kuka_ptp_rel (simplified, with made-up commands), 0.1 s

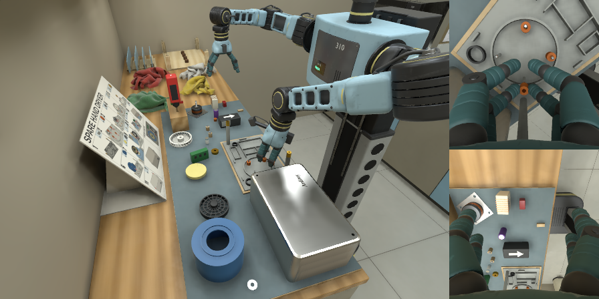R joints 103 91 -92 119 -85 99 29, 371 -395 1043, -1 0 -100, -100 1 1, 112, tips 19 -66 131, 19 66 131, -19 66 131, -19 -66 131. L joints 114 45 -127 132 -98 56 -50, 373 122 931, 14 -12 -98, -70 -71 -1, 8, tips 19 12 131, 19 -12 131, -19 -12 131, -19 12 131. Torso joints 722. Base. Camera 655 659 1440, -20 -76 -62, -96 28 -3

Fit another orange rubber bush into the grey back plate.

L: PTP_REL {A1 -0.05, A2 -0.10, A3 0.10, A4 -0.06, A5 0.04, A6 0.02, A7 0.04}
L: GRIP(7.7)
